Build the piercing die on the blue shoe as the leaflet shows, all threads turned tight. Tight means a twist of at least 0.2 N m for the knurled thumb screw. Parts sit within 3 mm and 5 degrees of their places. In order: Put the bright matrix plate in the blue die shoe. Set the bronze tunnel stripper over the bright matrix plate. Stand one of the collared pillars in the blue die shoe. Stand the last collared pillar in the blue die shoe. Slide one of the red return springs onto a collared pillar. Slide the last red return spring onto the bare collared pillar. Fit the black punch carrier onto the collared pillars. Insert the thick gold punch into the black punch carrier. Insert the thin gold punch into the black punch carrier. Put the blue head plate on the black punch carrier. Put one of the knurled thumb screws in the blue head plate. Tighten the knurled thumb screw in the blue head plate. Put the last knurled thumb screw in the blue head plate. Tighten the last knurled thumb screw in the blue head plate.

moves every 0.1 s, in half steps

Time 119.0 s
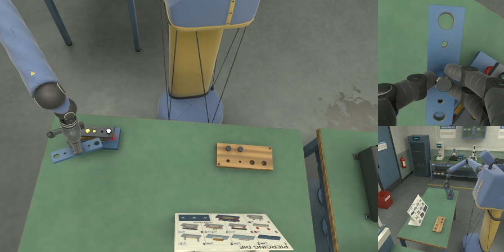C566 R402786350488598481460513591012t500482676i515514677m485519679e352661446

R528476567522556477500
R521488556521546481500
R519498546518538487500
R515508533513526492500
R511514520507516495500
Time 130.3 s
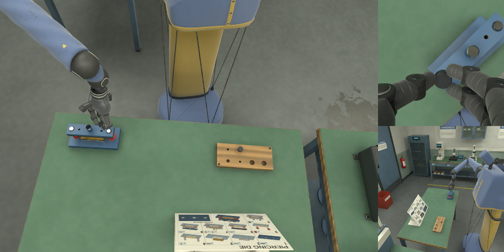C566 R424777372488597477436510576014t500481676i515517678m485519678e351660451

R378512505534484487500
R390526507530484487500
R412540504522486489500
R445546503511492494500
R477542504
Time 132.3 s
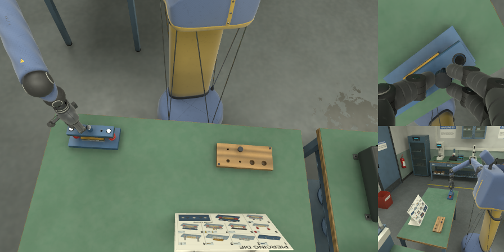C566 R396791373501600499426501567014t500481676i515517678m485519678e349662462

R501504504498500500500
R502506502
R502508502
R502510502
R501512504t500510496m500492497
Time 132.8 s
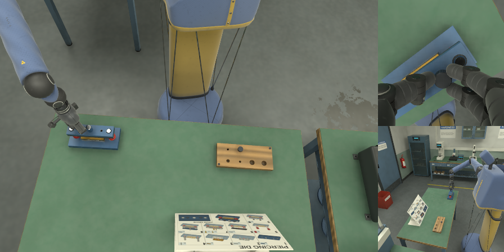C566 R396794374501600498426501567015t500481676i515517678m485519678e349663462

R504512503t500511496m500491497
R504506503
Rt500511496i500489496
Rt500512495i500488496m500490496
Rt500513495m500489496
R504500501500506500500
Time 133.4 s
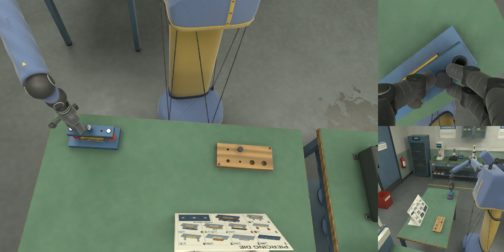C566 R396795374500600498426501567014t500481676i515517678m485519678e349663461

R504500501500540500500
R504500501500576500500
R504500501500592500500
R504500501500596502500
R504500501500596502500
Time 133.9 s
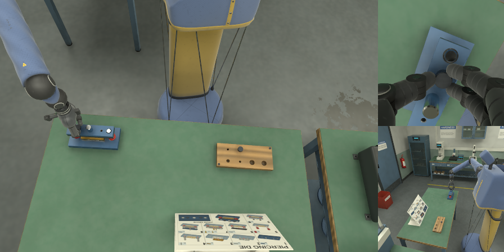C566 R396795373499600499483501598014t500482676i515517678m485519678e349662460

R504500501498596500500
R504500501498596500500
R504500501500590500500
R504500501500556500500
hold
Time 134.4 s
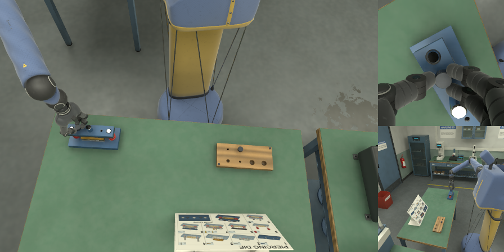C566 R395795374498600500557501582014t500481676i515517678m485518677e349662459

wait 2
Rt500506498i500494498m500495498
Rt500499500i500499500m500499500
Rt500498500i500501500m500501500
Rt500497500i500503500m500503500
Rt500497500i500504500m500504500
R504496501t500493500i500509500m500508500
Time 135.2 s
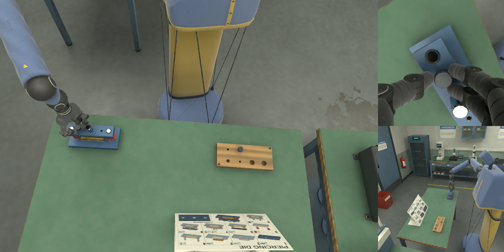C566 R395796373498600500558501582020t500478676i515520679m485521678e349662459

Rt500495500i500508499m500505500
Rt500496500i500507499
Ri500502499
Ri500499500
R502498502500484498500
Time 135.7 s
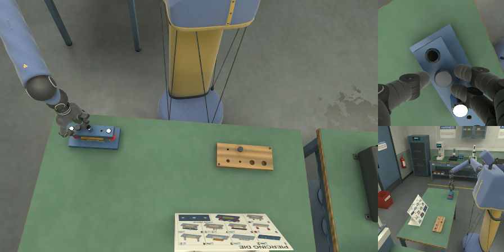C566 R396795373498600499558501582032t500472676i515528678m485526678e349662459

R502500500501454496500
R512502502500432498500
R527502510500426500500
R531500519500442500500
R522496526500474500500
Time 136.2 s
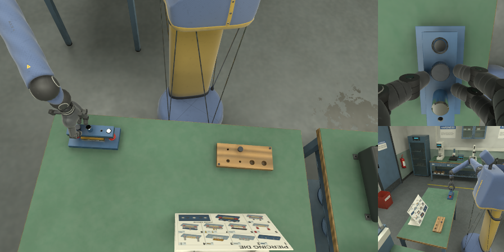C566 R400796375500600500507500600031t500472676i515527678m485526678e349662458

R506496527
R487496518
R474498510
R466498511
R463500514t500505499
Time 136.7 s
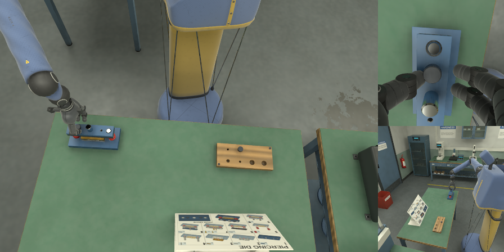C566 R397796378500600499504501600038t500466677i515527678m485526678e348662463

R467500517t500508499
R471500493t500510498
R473500451t500511498
R490498436
R515496458t500499500
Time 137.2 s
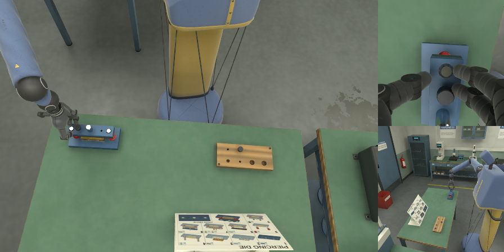C566 R389796371500600500504500600030t500476676i515527678m485530678e349662460

R531496481t500497501m500496500
R538498490m500491499
R538498490m500487498
R536498490t500499500m500484497
R536498514m500484497
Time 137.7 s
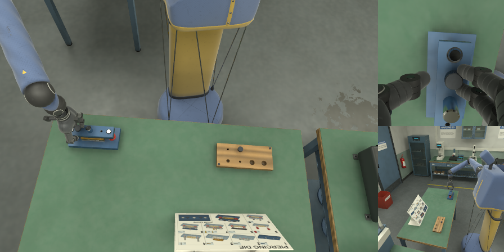C566 R396796368499600501504499600038t500473677i515535679m485531679e351663453

R534498556i500490499m500488497
R515498569i500488498m500499500
R491496545m500505501
R476496521i500499500
R468498511m500504501
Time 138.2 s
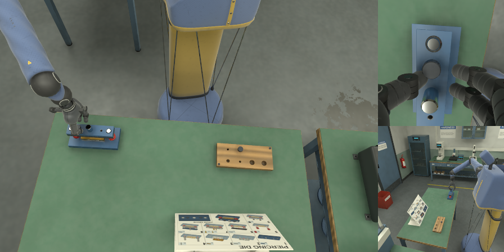C566 R399796378500600499504501600034t500468677i515525677m485524677e349662462

R464500512t500505499i500502501
R467500515e498504526
R470500495t500509498i500501500
R471498451t500510498m500501500
R488496437
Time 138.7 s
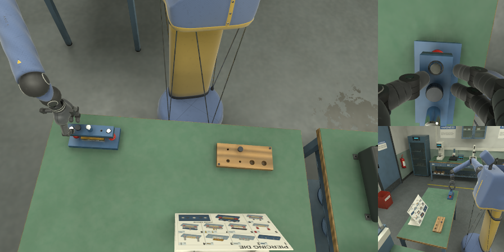C566 R389796375500600500505500600030t500473676i515526678m485526678e348662463

R517498458t500499500
R533496481
R540496488t500497501m500491499
R538498490m500486498
R536498490m500484497e504498474
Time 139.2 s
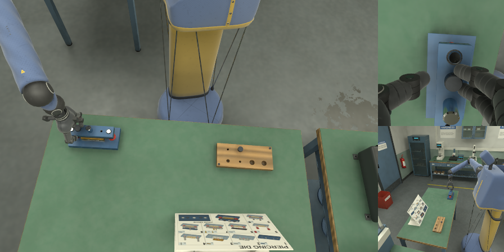C566 R395796369500600501504499600038t500472677i515530678m485535679e350663454

R534498514m500484497e500496498
R534498554i500490499m500488497
R517500570i500487498m500499500
R491496547i500493499m500505501
R475496520i500499500m500507502
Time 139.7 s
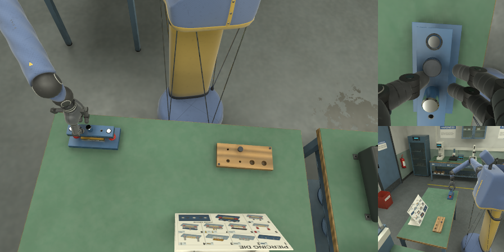C566 R400796378500600500504500600030t500470677i515525678m485522677e349662461

R468498511i500502500
R466498513
R467500515t500507498m500501500
R469500493t500509498
R473498451t500510497
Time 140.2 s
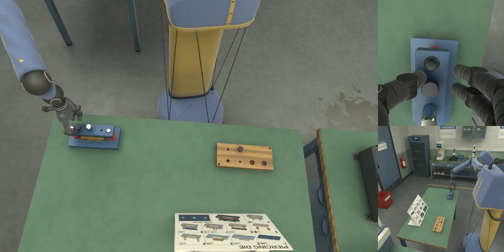C566 R391796378500600500505500600034t500470677i515527678m485527678e348661465

R490496438
R514496460t500499500
R531496483
R538498488t500497501m500491498
R540498488m500487498
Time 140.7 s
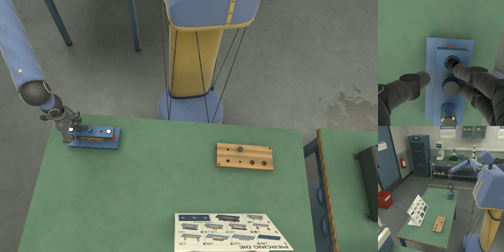C566 R393796369500600501504499600036t500473676i515527678m485537680e350663455

R538498490m500484497
R536498514i500496500m500485497
R532498556i500489499m500489497
R515498569i500488498m500500501
R491494545i500494499m500505501
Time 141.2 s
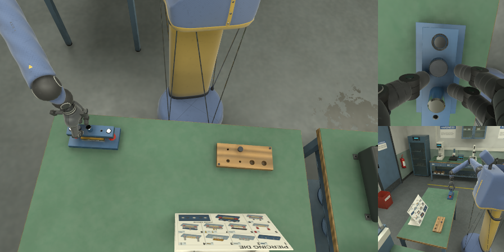C566 R400797377499600500504500600029t500472676i515526678m485520676e349662459

R477496519i500499500
R468498511i500502501m500504501e496502526
R466498513t500505499
R465500515t500508499
R469500493t500510499
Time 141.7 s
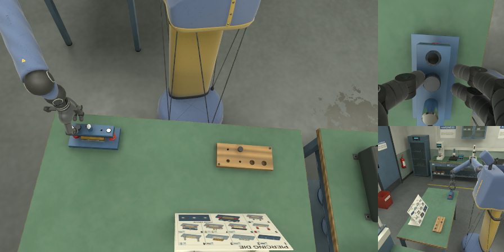C566 R393796379500600499504501600038t500466678i515526678m485526678e348662466

R473498451t500510499
R490496436t500506499
R515496458t500499500
R531496483t500497500m500495499
R538498490m500491498e506498475
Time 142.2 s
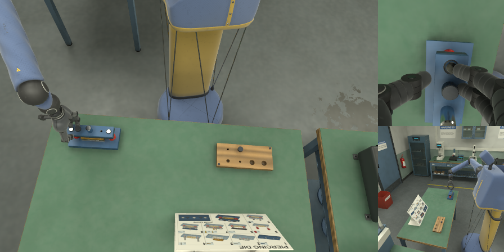C566 R391796369500600501504499600035t500474677i515526678m485537680e350663457

R540498490m500487498e505498470
R536498490m500484497e504500474
R530498503i500496499m500485497
R520498525i500489498m500488497
R509500534i500486497m500500499
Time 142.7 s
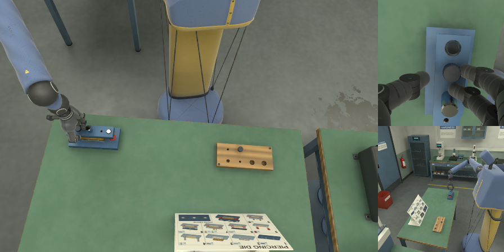C566 R398796370499600501504499600032t500472677i515534679m485521677e350662454

R505498521i500487497m500505501
R503496509i500490498
Ri500492498m500504501
hold
R506494513
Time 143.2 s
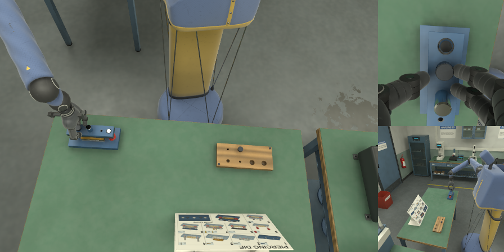C566 R399797373500600500505500600031t500472677i515526678m485526678e350662456

R513494532
R508496540
R490496527i500503501
R475498516i500505501
R468500513t500504499i500506501
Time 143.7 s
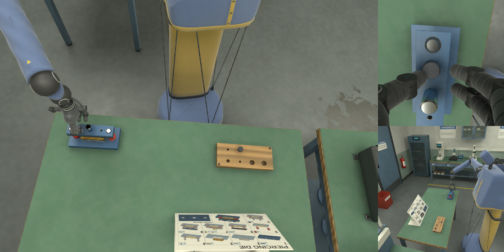C566 R398796378500600499504501600035t500467678i515523677m485526678e349661462

R463500514t500507498i500504501
R465500517t500510498
R470500495t500511498
R473498451t500512497
R490496436t500508498
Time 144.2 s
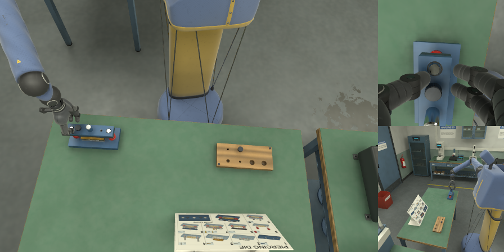C566 R389796375500600500505500600029t500475676i515527678m485526678e348661463

R514498460t500499500
R531496483t500496501
R538498490m500493499
R540498490498500500500t500497501m500489499
R540496490m500486498
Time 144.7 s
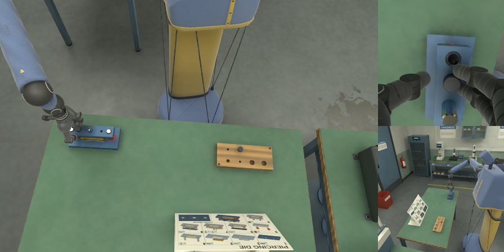C566 R395796369500600500504500600036t500473676i515527678m485535679e350663455

R534496516i500499500m500485498
R536498556m500486497
R519498570i500492499m500496499
R491494545i500496499m500503500
R475496520i500499500m500505501
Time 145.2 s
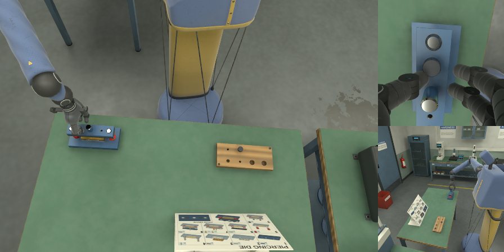C566 R400796378500600500504500600032t500469677i515526678m485522677e349661461

R466500511m500505501
R460500512t500504499
R461500516t500507498
R466498495t500510498
R471496451t500511498
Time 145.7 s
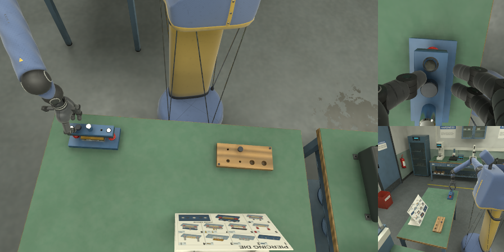C566 R390797379500600500504500600034t500470677i515526678m485526678e348660466

R490496436
R516498460t500499500
R533496483
R538496490t500497501m500493499
R540496490m500489498
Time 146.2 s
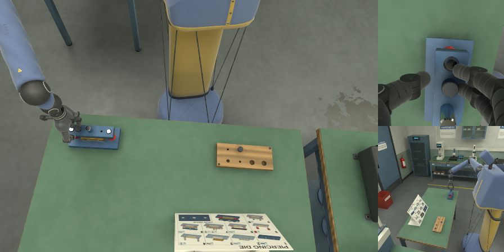C566 R393797369500600501504499600035t500473676i515526678m485536680e350662456

R538496490t500499500m500486497
R530496505m500486497
R524496526m500485496
R513496532498482498500i500497499m500487496
R496496524498446500500m500499499
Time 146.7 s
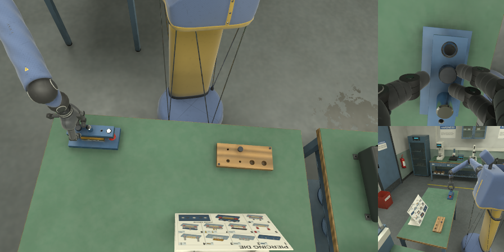C566 R398796372500600500497500600030t500472676i515529679m485521676e350662457

R488498512500420500500i500495498m500505501
R491500505500412498500i500497499m500507502
R497498504500416498500i500499500
R499496504500446500500i500501501
hold
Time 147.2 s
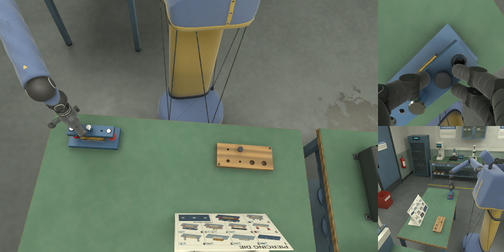C566 R396797374500600500433500574031t500472676i515526678m485526678e349662458

R504496503
hold
Rt500504500i500495500m500497500
Rm500496500
Rt500504500i500494499
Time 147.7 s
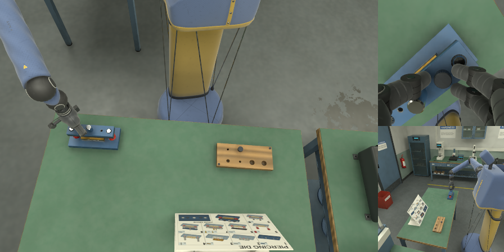C566 R396797374500600500433500574026t500475676i515523678m485524678e349662459

Rt500504500i500494499m500496500
Rt500504500i500495500m500496500
Rt500504500i500496500m500496500
Rt500504500i500501500m500496500
Rt500499500m500499500
Rt500509496i500492497m500494498
Rt500518492i500485495m500487495
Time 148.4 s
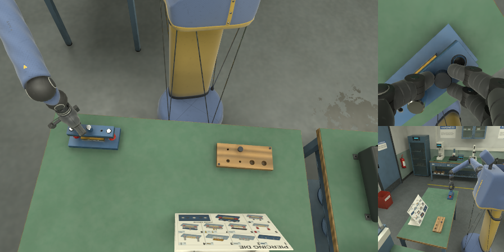C566 R396797374500600500433500574016t500480676i515518677m485519678e349662459

R502498502500506500500t500517493m500488495
R502496502500534500500t500518492i500486495m500486495
R500496502500566500500m500487495
R500496502500580502500t500520491i500485494m500485494
R500496502500582502500t500523489i500484493m500483493
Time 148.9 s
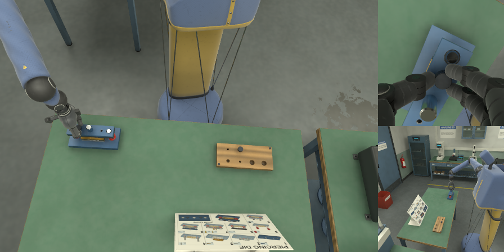C566 R396797374500600500475500597013t500481675i515514677m485519677e349662458

R500496502500584500500t500525488i500483493m500480492
R502496502500578500500
R504496503500548500500i500486494m500478491
R506494503500516500500i500488495m500477491
hold
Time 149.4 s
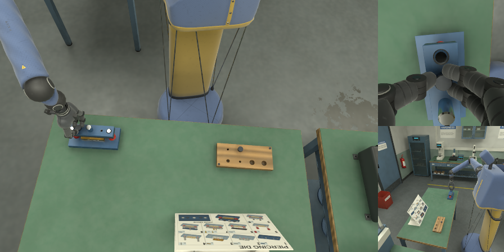C566 R395797374500600501520499598011t500482675i515511676m485520678e349662459

hold
R506496503498524502500
R504496503498548502500
R504494503500556500500
R506494501500552500500i500492496m500475490
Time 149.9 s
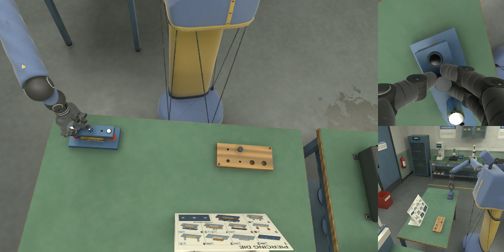C566 R394797374500600500550500587009t500483675i515508675m485521678e349661459

R506496499500532500500t500525489m500473489
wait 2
Rm500471488
R508494501t500518492i500496498m500477492
Rt500506498i500499500m500492498
R508492501t500499500i500501500m500501500
R508490499t500498500i500502500m500502500
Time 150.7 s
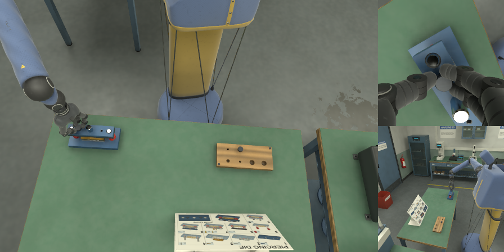C566 R394797374500600500557500582010t500482676i515507676m485523679e349661459

R508486499t500497500i500504500m500503500
R508468499t500497500i500506500m500503500
R514450500498500500500t500487500i500520501m500511499
R535448499495498503500t500487500i500525501m500509499
R561456500491496509500i500520502m500505500
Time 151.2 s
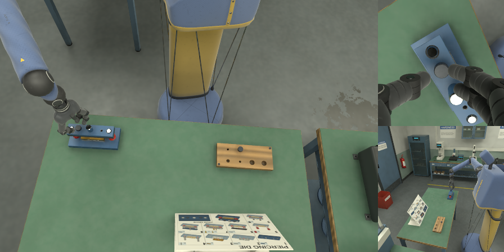C566 R398788374499600498557502582035t500471676i515524677m485532678e349660461

R594470497479492515500i500509501
R618480496469490517500t500498501i500502501m500499500
R630486498465488519500
R632492499465488515500e520524424
R632496497472488508500e531530410
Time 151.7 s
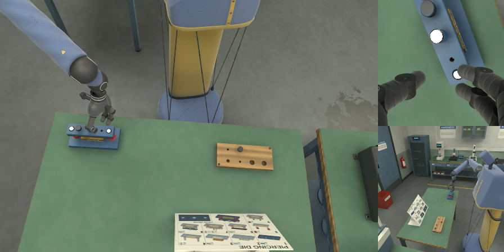C566 R427784372486595472548531582044t500466677i515533678m485533678e352665448

R643498492478488501500e539532393
R639502494495488495500e546536388
R631502492506486491500e553532397
R629506494507488491500e557532398
R627506494503488492500e562530401
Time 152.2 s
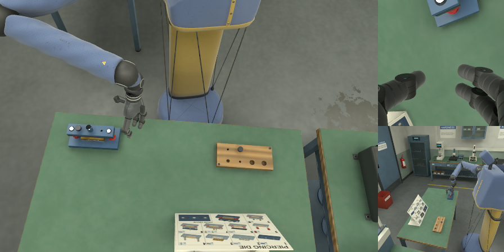C566 R464785369494593465540535585044t500466677i515533678m485533678e367675415

R628506496497488491500e571532408
R628508496493488493500e573534410
R630510496489488492500e581520408
R629512494489488490500e584514418
R629512494493486491500e580526432
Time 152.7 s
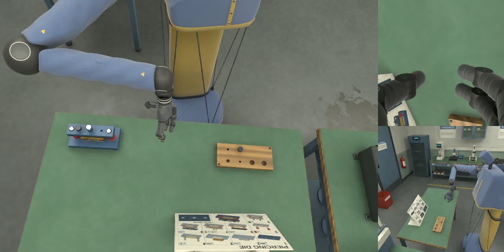C566 R500788366505591459533538587044t500466677i515533678m485533678e392682385

R628514496497486491500e580536440
R629514494499488492500e579538446
R627514494501488492500e576536453
R627514494503488492500e582532458
R629518494505488495500e588530457
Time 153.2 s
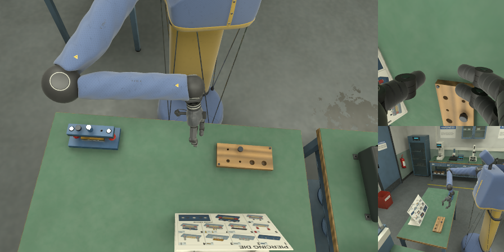C566 R535793363516590460524535590044t500466677i515533678m485533678e420691367

R627518494514488500500e602520455
R623518491523488506500e612512457
R621520491528488513500e627504455
R613522492532490517500e638502461
R611524489531492519500e645504468
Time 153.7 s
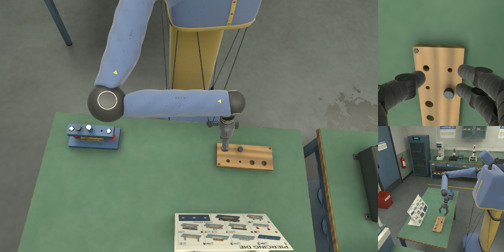C566 R569800361511598483512516598044t500466677i515533678m485533678e457694354

R607526491527492519500
R590530494522492516500e627504488
R563532498511494510500e590488492
R533524499504498503500e550480494
R510508502e514494498
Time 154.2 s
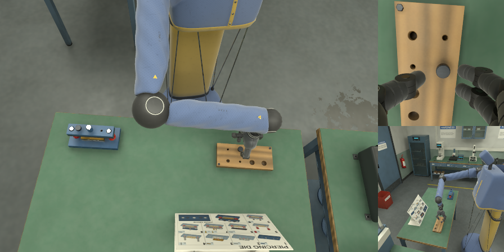C566 R589808359500600501506500600044t500466677i515533678m485533678e486692350

hold
hold
hold
hold
hold
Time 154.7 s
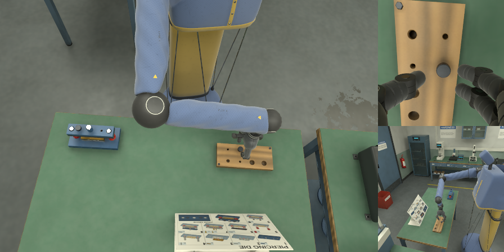C566 R589808359500600500506500600044t500466677i515533678m485533678e486692350

R501500504
hold
hold
hold
hold
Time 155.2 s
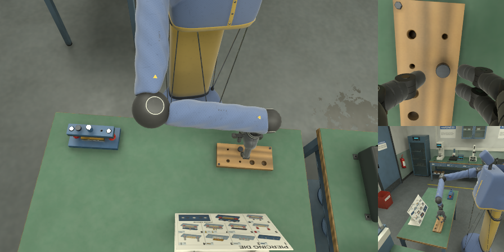C566 R589809360500600500506500600044t500466677i515533678m485533678e486693350

R502518502t500505500i500496500m500496500e511490498
R501536504t500506500i500495500m500495500e517486497
R504538503t500506500i500495500m500495500e514500500
R502534502t500506500i500495500m500495500
R500520502t500506500i500495500m500495500
